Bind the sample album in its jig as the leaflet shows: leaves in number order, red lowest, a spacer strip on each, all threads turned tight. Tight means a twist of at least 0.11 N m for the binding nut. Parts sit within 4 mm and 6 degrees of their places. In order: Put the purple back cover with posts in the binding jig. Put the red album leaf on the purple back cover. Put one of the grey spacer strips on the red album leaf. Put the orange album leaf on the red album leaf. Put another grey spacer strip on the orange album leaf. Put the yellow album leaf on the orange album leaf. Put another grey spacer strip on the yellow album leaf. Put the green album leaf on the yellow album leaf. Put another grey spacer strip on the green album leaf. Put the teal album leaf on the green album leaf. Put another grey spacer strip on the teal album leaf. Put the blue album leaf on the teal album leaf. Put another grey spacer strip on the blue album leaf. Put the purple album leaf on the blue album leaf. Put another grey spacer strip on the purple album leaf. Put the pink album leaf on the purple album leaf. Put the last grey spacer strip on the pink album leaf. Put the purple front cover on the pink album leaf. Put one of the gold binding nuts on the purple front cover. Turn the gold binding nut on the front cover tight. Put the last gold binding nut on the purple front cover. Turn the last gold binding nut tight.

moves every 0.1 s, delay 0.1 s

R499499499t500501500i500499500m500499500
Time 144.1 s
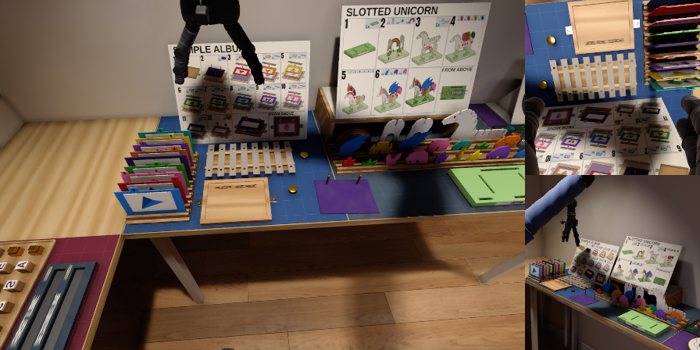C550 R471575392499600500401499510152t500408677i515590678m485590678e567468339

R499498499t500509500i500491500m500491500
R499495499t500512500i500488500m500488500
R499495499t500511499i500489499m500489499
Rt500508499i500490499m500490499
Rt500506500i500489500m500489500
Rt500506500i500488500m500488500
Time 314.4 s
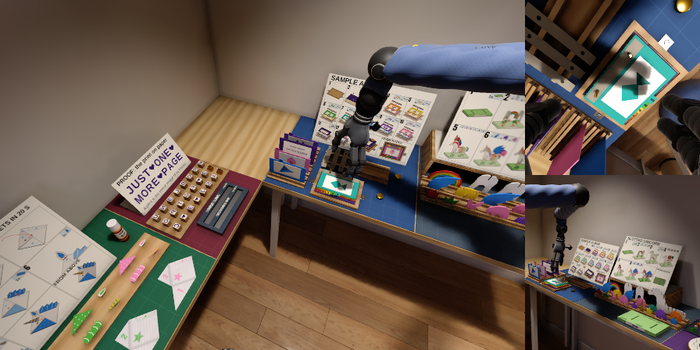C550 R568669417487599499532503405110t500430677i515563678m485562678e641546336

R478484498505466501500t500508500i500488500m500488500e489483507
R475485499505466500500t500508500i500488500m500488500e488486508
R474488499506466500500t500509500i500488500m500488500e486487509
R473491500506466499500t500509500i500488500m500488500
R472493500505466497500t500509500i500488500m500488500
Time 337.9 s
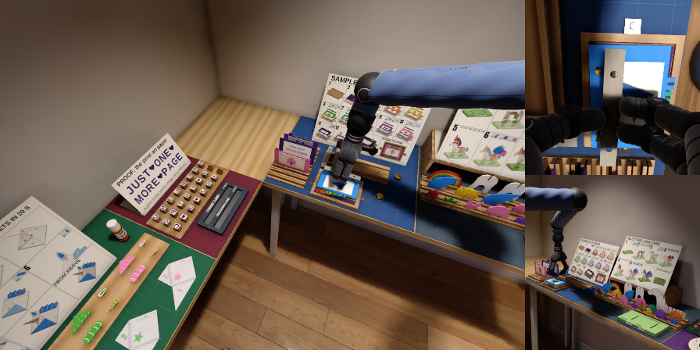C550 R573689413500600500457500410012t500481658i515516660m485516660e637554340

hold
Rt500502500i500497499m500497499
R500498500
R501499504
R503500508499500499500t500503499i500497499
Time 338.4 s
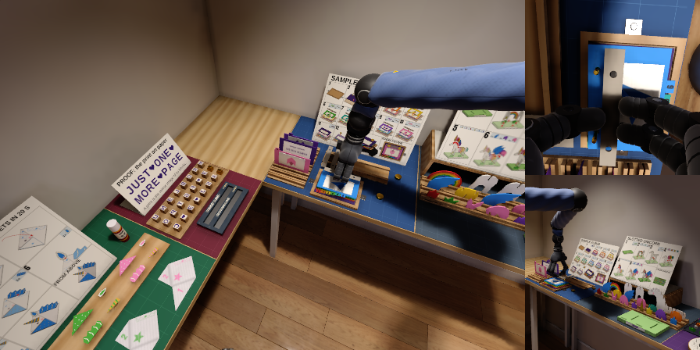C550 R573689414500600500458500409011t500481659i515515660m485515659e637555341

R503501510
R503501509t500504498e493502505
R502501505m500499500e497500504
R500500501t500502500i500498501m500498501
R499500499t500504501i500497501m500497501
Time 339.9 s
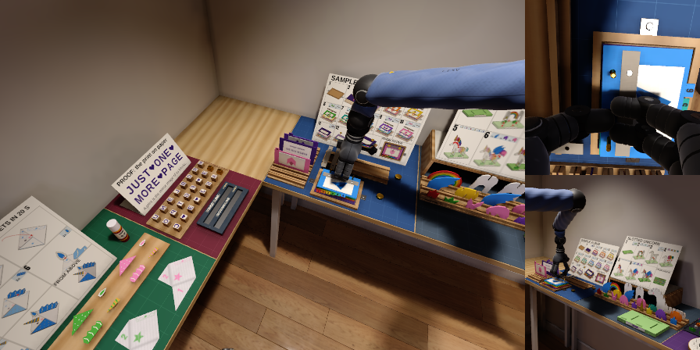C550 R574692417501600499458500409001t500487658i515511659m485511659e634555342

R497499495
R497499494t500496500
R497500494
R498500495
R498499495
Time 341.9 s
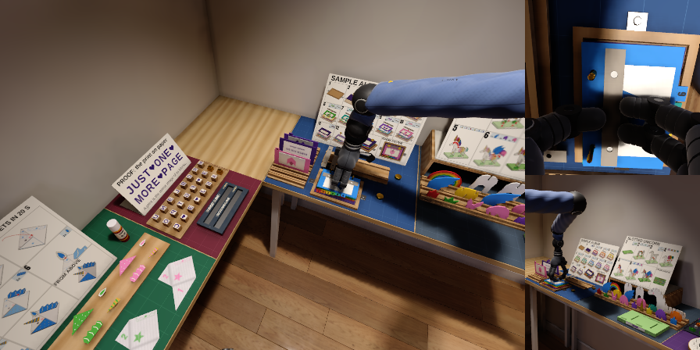C550 R573696414500600500458500409012t500482659i515516660m485516660e636558341

Rt500502498i500499499m500499499
hold
Rt500503499i500498500m500498500
Ri500498500
Rm500498500
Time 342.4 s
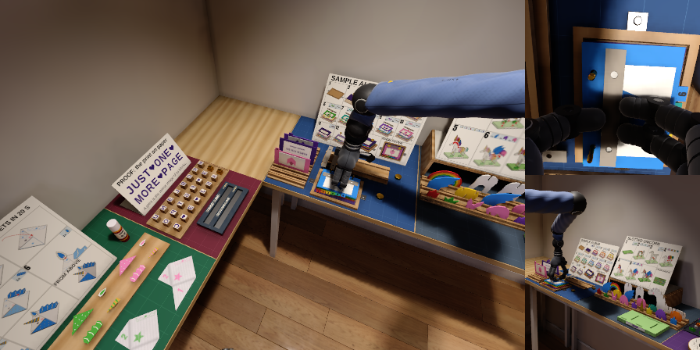C550 R573696414500600500458500409012t500481658i515516659m485516659e636558341

hold
hold
R500498500
R500495500
R499491499
R499487498t500503499i500497499m500497499
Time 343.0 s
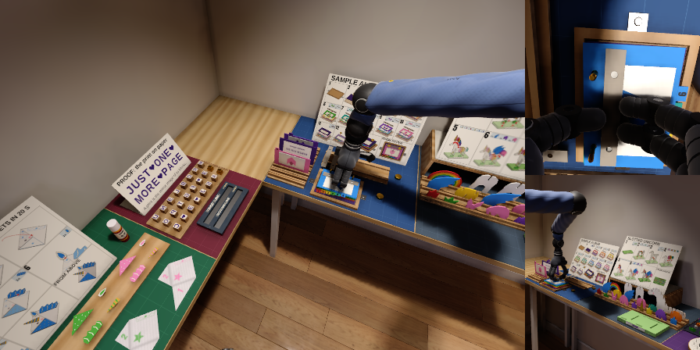C550 R573695414500600500458500409012t500482658i515516660m485516660e636558341

R499484498
R498483499
R498486499
R499489499
hold
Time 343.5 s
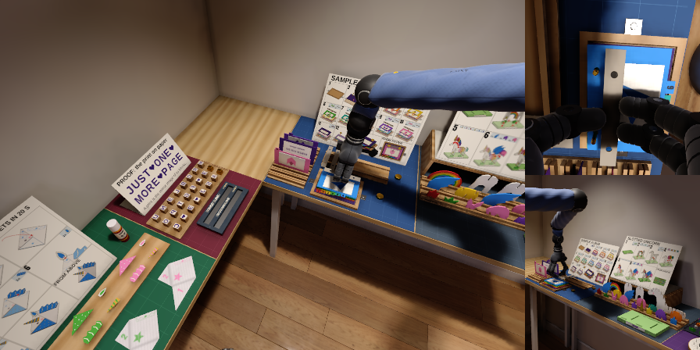C550 R573688413500600501458500409012t500482659i515516660m485516660e638554340

R499497499
hold
hold
R500500504
R502502508499500499500e492502507
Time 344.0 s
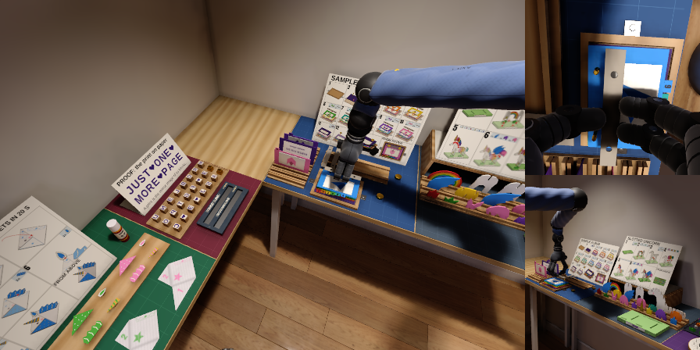C550 R573688414500600500458500409012t500482659i515516660m485516660e637554340

R503504510e491502508
R503503510e494502506
R502502505e496504503
R500501500
R499501499
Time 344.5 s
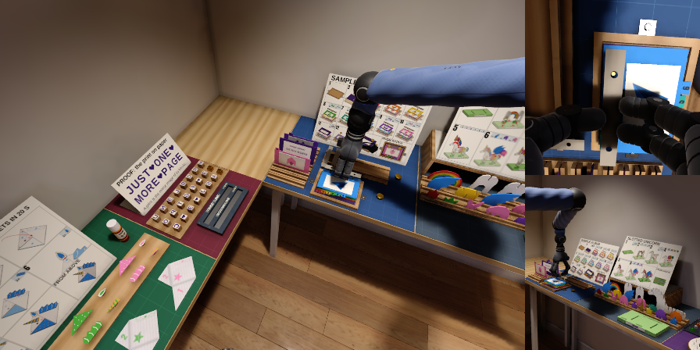C550 R575690418500600499458499409012t500482659i515516660m485516660e634554342

R499501499
R499502500
R499503500
R499504499
R499505498
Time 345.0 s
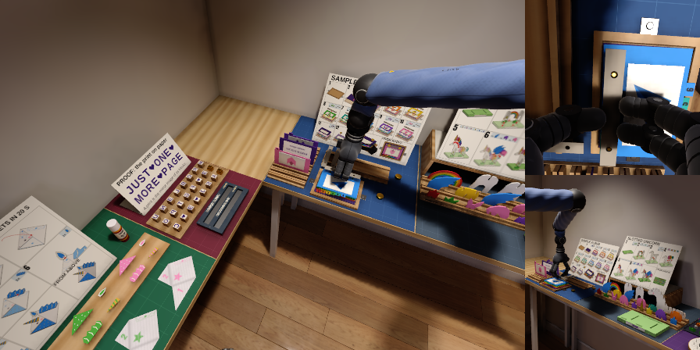C550 R575692418500600499458500409012t500482659i515516660m485516660e634555343

R499503499
hold
hold
hold
R499502499
R499506499t500502499i500498499m500498499
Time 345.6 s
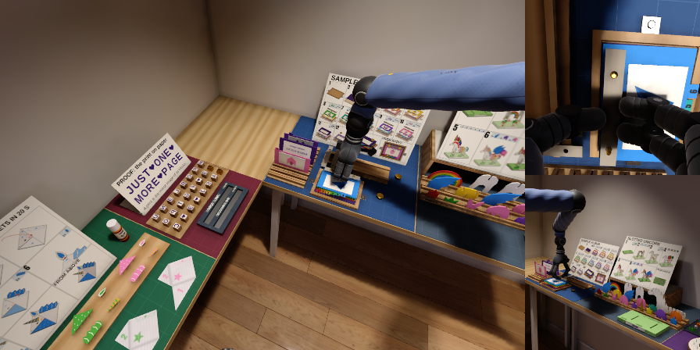C550 R575694418500600499458500409012t500482659i515516660m485516660e634557343

Rt500501500i500499500m500499500
R499500499t500499500i500501500m500501500
Rt500498500i500502500m500502500
Rt500496500i500504500m500504500
Rt500492500i500508500m500508500
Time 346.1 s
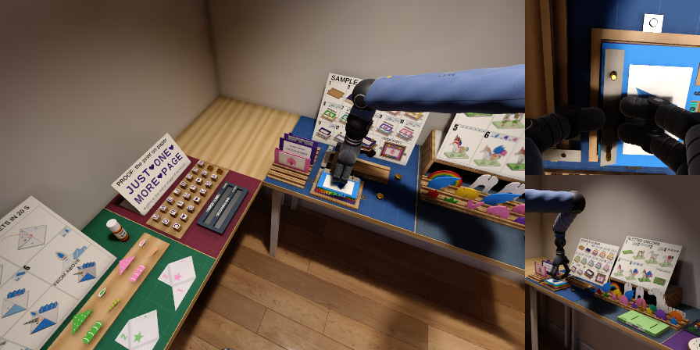C550 R575695418500600499458500409016t500480659i515518660m485518660e633558343

Ri500508500m500508500
hold
hold
hold
R499498499
R499494499
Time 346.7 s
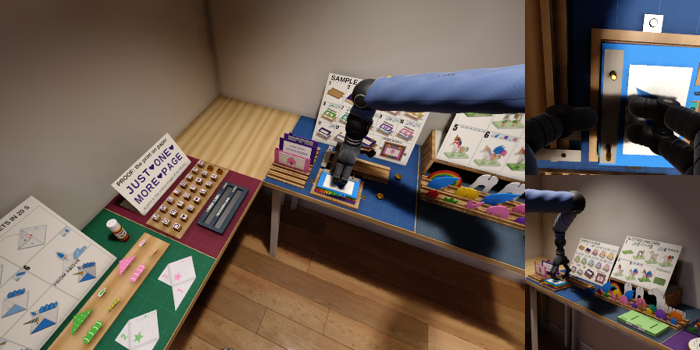C550 R575695418500600499458500409030t500473659i515526660m485525660e633558343

R499487499
R499478499
R499473499
R499480499
hold
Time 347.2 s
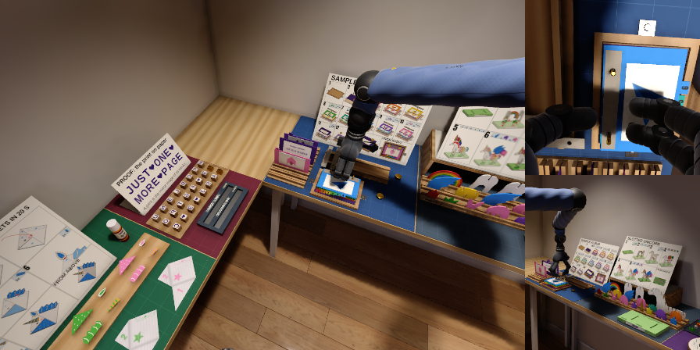C550 R575686418500600500458500409030t500473659i515526660m485525660e635552342

hold
hold
hold
Rt500493507i500508507m500508507
Rt500473518i500527517m500528517
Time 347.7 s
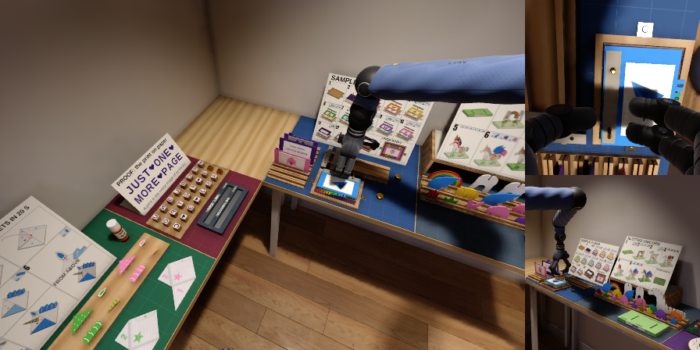C550 R575686418500600499458500409031t500472659i515526660m485526661e635552342

Rt500455519i500550518m500550518
Rt500451510i500553509m500553509
Ri500536501
Rt500480497i500517498m500517498
hold
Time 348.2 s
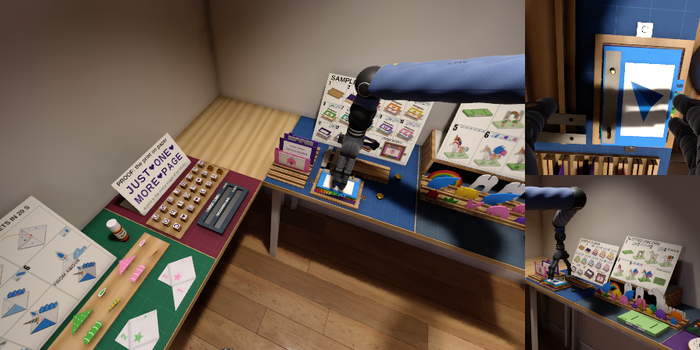C550 R575686418500600499458500409150t500415679i515588679m485587679e635552342

hold
R499493501500506501500t500504500i500496500m500496500
R499487503499513503500t500512500i500488500m500488500
R498481505498520505500t500511500e503500497
R497477507497527505500t500509499i500490499m500490499e503500497
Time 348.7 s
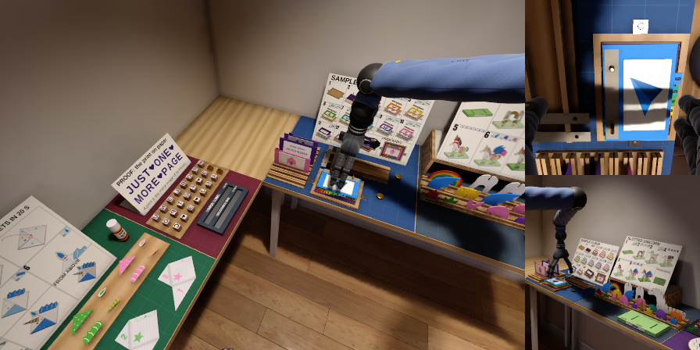C550 R574683419497600499446497416142t500418677i515582679m485582679e637552340

R495474509496532505500t500506499i500490499m500490499e503502498
R492476510495535505500t500506500i500489500m500489500e501505500
R490475512495536504500t500506500i500488500m500488500
R488480512495535502500t500507500i500488500m500488500
R486483511496534500500t500507500i500488500m500488500e489495508
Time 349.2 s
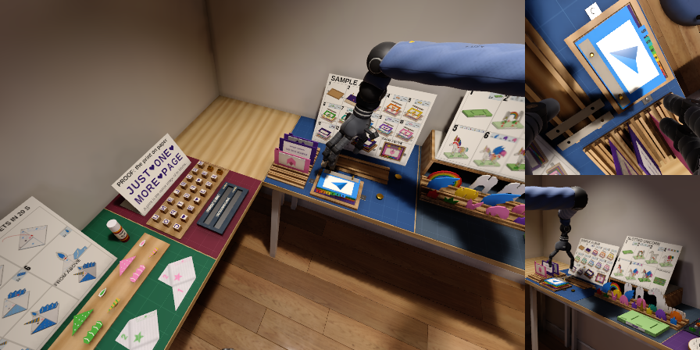C550 R571671425486599496407486466114t500429677i515565678m485565678e637554340

R485485512496533499500t500507500i500488500m500488500e487491510
R483486513496533499500t500508500i500488500m500488500e485500511
R481488514497534499500t500509500i500488500m500488500e482498512
R480491514497535497500t500509500i500488500m500488500e479493514
R479493515497535497500t500510500i500488500m500488500e476497515
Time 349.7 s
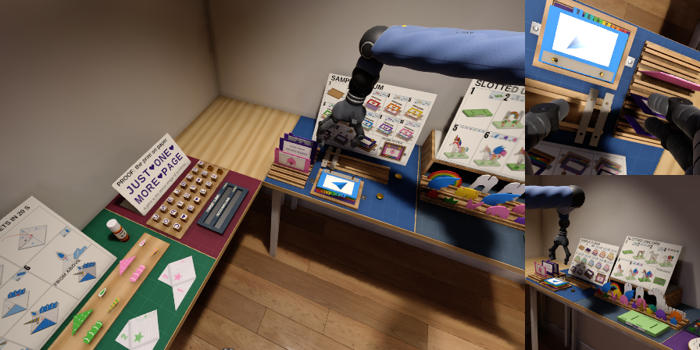C550 R562665433486599498406487530083t500441677i515546678m485547678e628550346

R478496514498535497500t500509500i500488500m500488500e474495515
R478493516499535496500t500511500i500488500m500488500e472494516
R479497514499534496500t500512500i500488500m500488500e471497516
R479500514499534497500t500512500i500488500m500488500e469497516
R479501516499535497500t500512500i500488500m500488500e468505516
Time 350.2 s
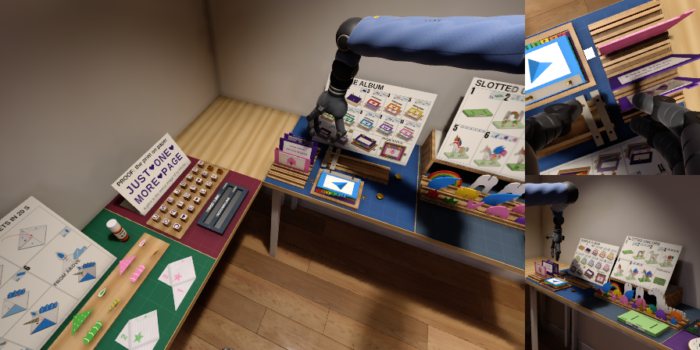C550 R551662442492600501445495583049t500457677i515528678m485528678e614545354

R478501516499536497500t500513500i500487500m500488500e463502517
R478503516499536497500t500513500i500494500m500494500e462502516
R478503517500536497500t500513500i500494500m500494500
R481505515499535497500t500513500e465512513
R484505513499532498500t500502499i500496499m500497499e464506512
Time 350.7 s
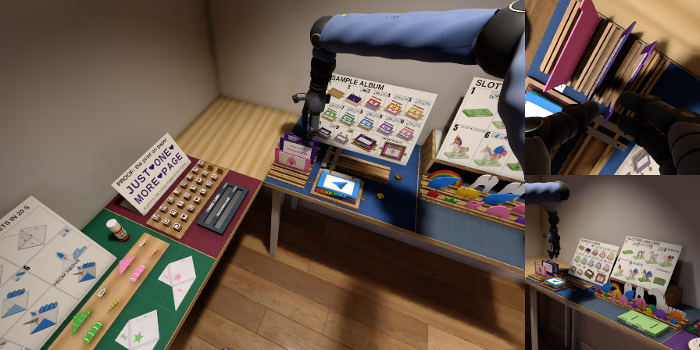C550 R540663451497600501510499599016t500477677i515515679m485515678e596547362

R487502510500524498500t500504498i500495498m500495498e471506509
R491501506500516499500t500502500i500499500m500499500e480508506
R495501502500508500500t500506499i500499499m500498499e489509503
Rt500505499i500498499m500498499
Rt500502501i500502501m500501501
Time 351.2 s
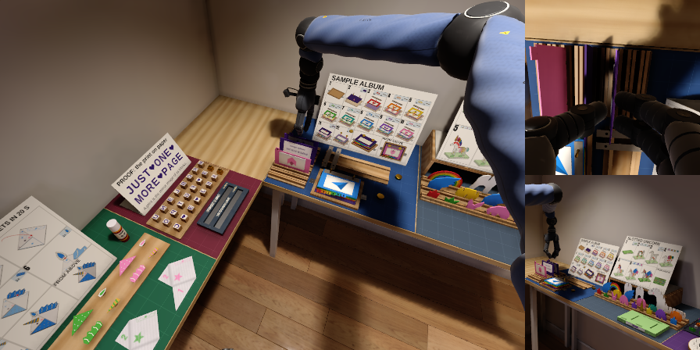C550 R536664456499600500542501591005t500484676i515511677m485512677e589548365

Rt500499500i500501500m500500501
R499500499t500499501i500503501m500502501
R501504499
R502508499
R502511499m500501500
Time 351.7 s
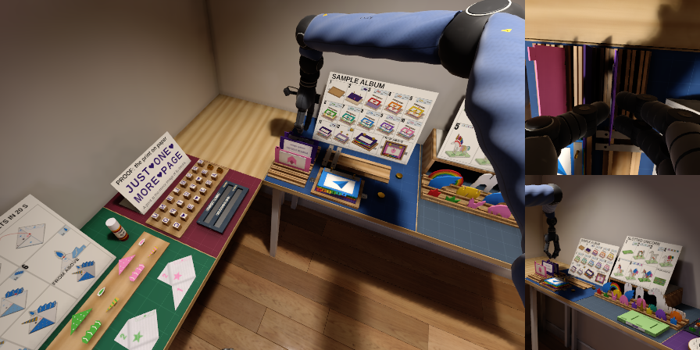C550 R537665456499600500542501591006t500485676i515513678m485513678e589549365

R500511499e492508503
R499512499
R499512499
R499511498
R499505499
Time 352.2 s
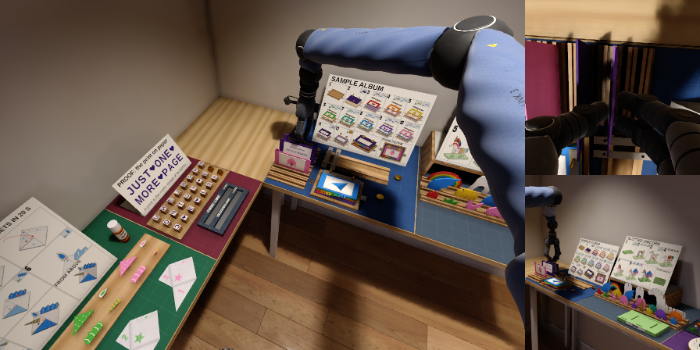C550 R537675456499600499542501591006t500485677i515514678m485513678e588555365

R499504499
R499504499
hold
hold
R499498499t500504500i500496500m500496500
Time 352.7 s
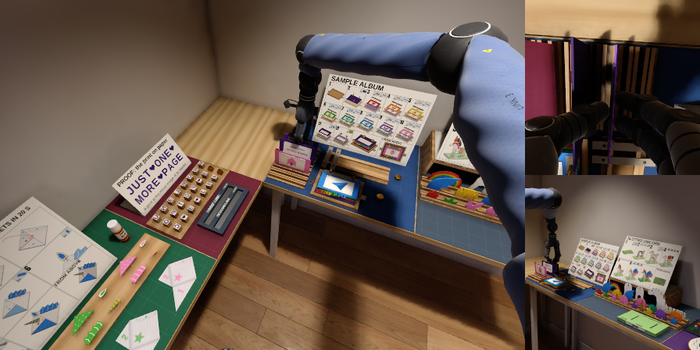C550 R537678456499600500542501591006t500485677i515514678m485513678e587557365

Rt500505500i500495500m500495500
Rt500505500i500495500m500495500
Rt500501500i500499500m500499500
Rt500510495i500493496m500493496
Rt500519490i500486493m500486493
Rt500525486i500481490m500481490
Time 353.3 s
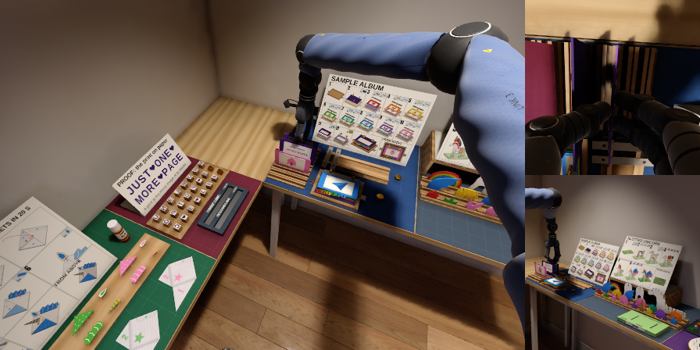C550 R537678456499600500542501591000t500489676i515510678m485510678e587557365

hold
Ri500481491m500481491
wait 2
R499495499
R499490499
R499480499499500500500
R499470499
